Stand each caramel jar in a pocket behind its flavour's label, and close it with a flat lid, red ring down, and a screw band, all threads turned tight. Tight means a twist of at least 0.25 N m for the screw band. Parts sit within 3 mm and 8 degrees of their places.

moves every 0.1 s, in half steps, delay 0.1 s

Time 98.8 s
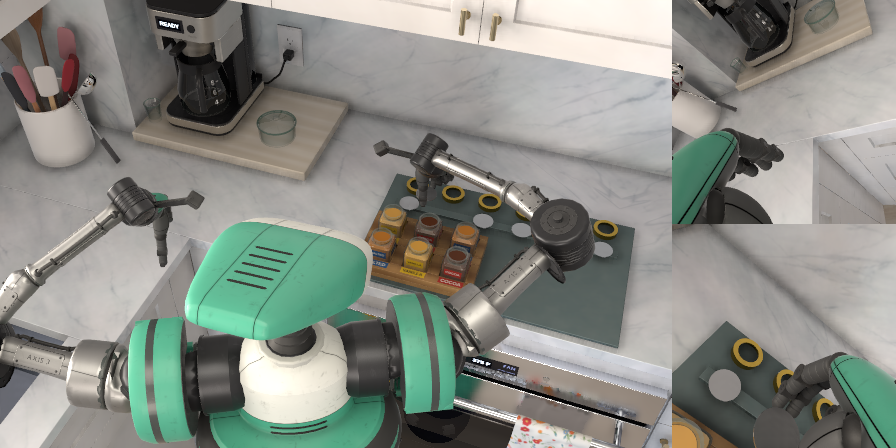C545 R542782559500600501533499594044t515517625i524575626m507576626r490540564l478539558e588726468 L411762505500600499510499401096t515512623i521394624m504394625r487393622l472396602e350744433

R412500425
R421512430
R431518441t500503500i500498500m499498500
R448522456
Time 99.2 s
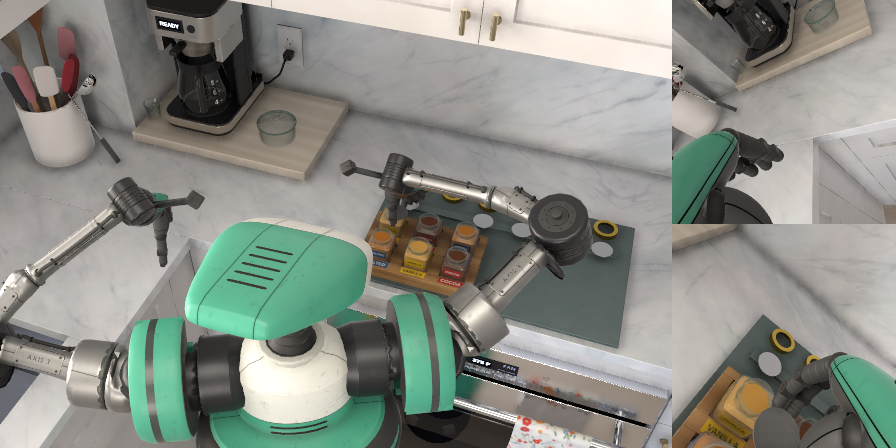C545 R526782544500600501533499595044t515517625i524575626m507576626r490540564l478539558e586722468 L411762505500600499510499401096t515512623i521394624m504394625r487393622l472396602e350744433

R465522471
R483514485t499502499
hold
R499500498498500501500
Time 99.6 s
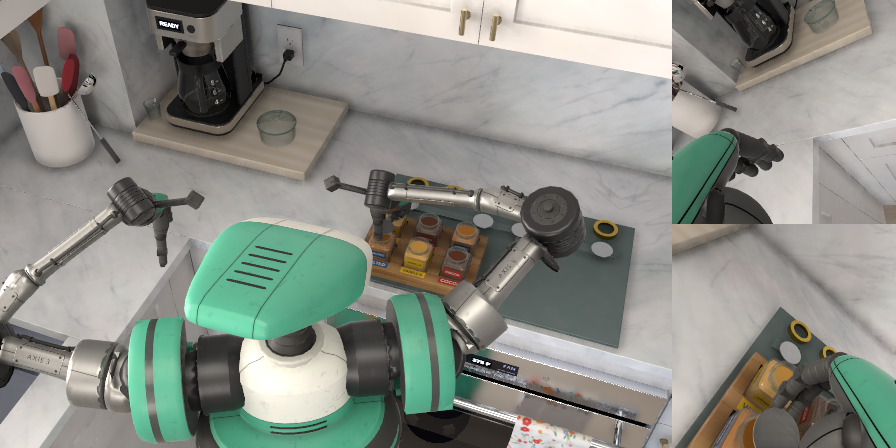C545 R519786539500600501532499595043t515517625i524575626m506575626r490540564l478539558e583720470 L411762505500600499510499401096t515512623i521394624m504394625r487393622l472396602e350744433

hold
hold
R498510501
R496520501
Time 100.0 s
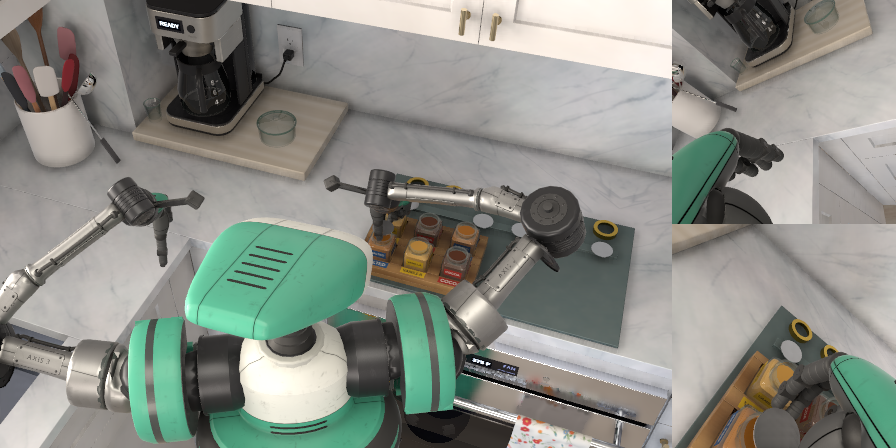C545 R519786539500600500532500595043t514517624i524574626m506575626r490540564l478539558e583720471 L411762505500600499510499401096t515512623i521394624m504394625r487393622l472396602e350744433

R496524501
R498522501
R500518500
R500512500t500502500
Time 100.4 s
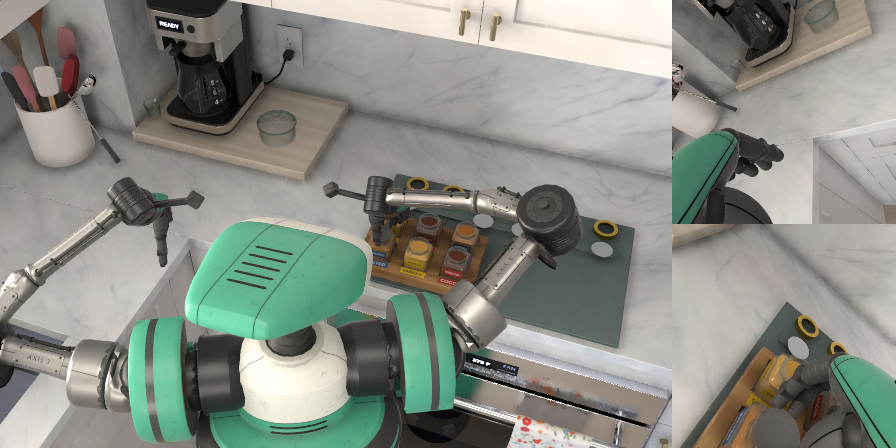C545 R519791539500600500532500595043t514517624i524575626m506575626r490540564l478539558e582721472 L411762505500600499510499401096t515512623i521394624m504394625r487393622l472396602e350744433

Rt500501500i500499500m500499500
Rt500499500i500501500m500501500
Rt500498500
Rt500497500i500502500m500502500
Rt500497500i500503500m500503500
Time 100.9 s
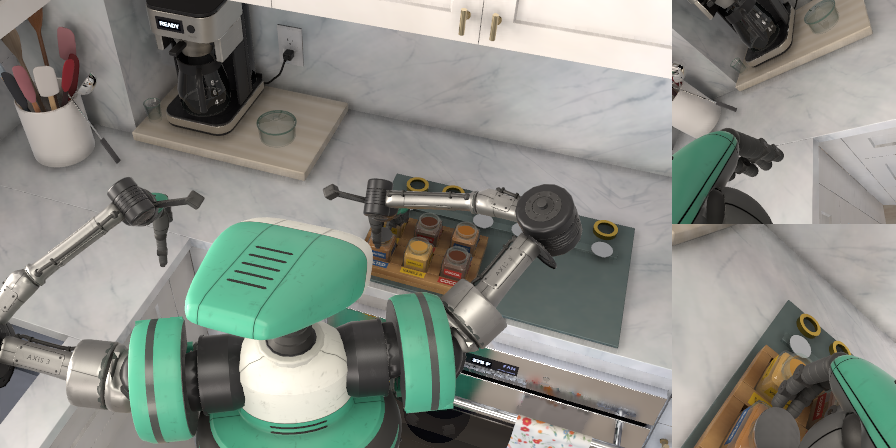C545 R519792539500600500532500595044t514516624i524576626m506576626r490540564l478539558e582721473 L411762505500600499510499401096t515512623i521394624m504394625r487393622l472396602e350744433

Rt500496500i500506500m500505500
Rt500498500r500500501l500500501
Rr500500502
Rt501500500i500500499
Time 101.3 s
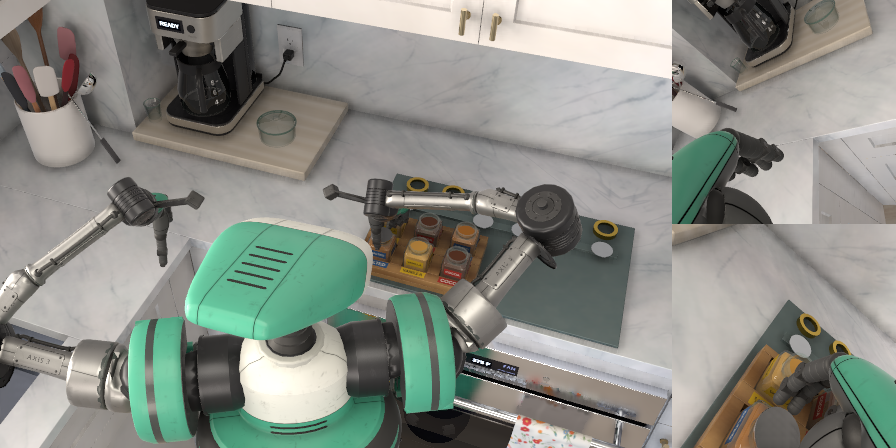C545 R519792539500600500532500595053t514513624i524581626m506581626r490540564l478539558e582721473 L411762505500600499510499401096t515512623i521394624m504394625r487393622l472396602e350744433

Rl501500501
hold
hold
R501474504m500499499
R506450510e504494490
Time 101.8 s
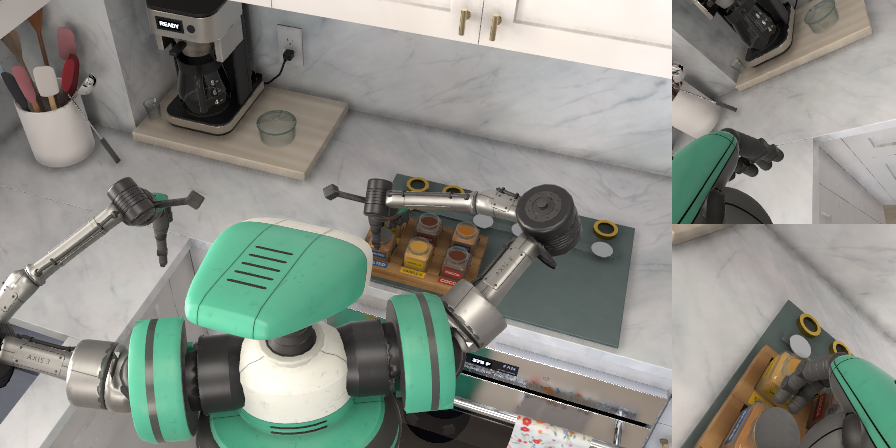C545 R519792539500600500532500595054t515513624i524581625m506581626r490540566l479539559e582721473 L411762505500600499510499401096t515512623i521394624m504394625r487393622l472396602e350744433

R517442538e502496495
R531452567
R542472589500502500500
R545490596
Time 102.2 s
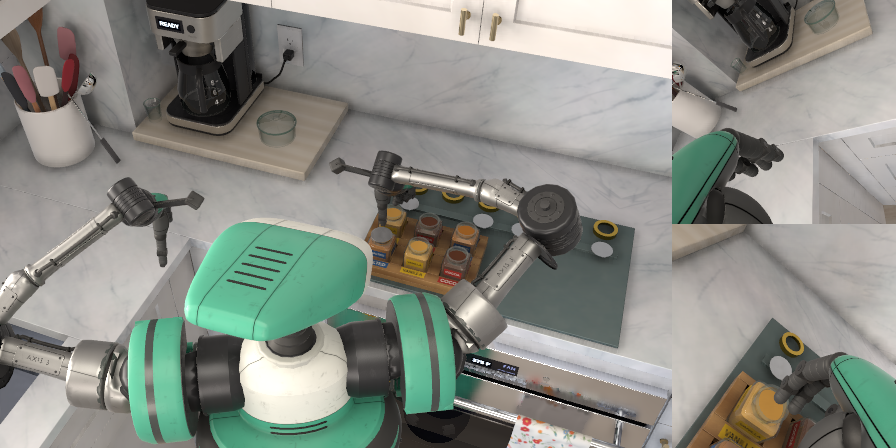C545 R523781549500600500532501595053t515513624i524581625m506580625r490540566l479539559e582720472 L411762505500600499510499401096t515512623i521394624m504394625r487393622l472396602e350744433

R545508596502502499500
R543522593
R543540586502502499500
R539554577
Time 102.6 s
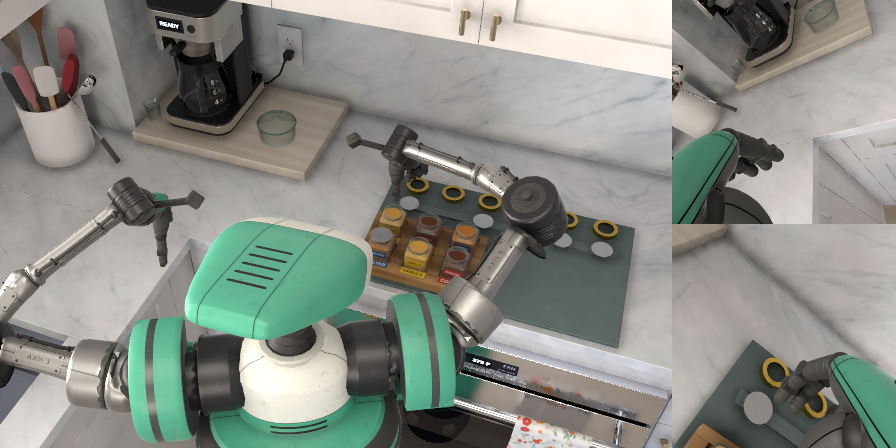C545 R532784571500600499534501594053t515513624i524581625m506580625r490540566l479539559e576722480 L411762505500600499510499401096t515512623i521394624m504394625r487393622l472396602e350744433

R529566557
R517570538
R510560520
R503544507
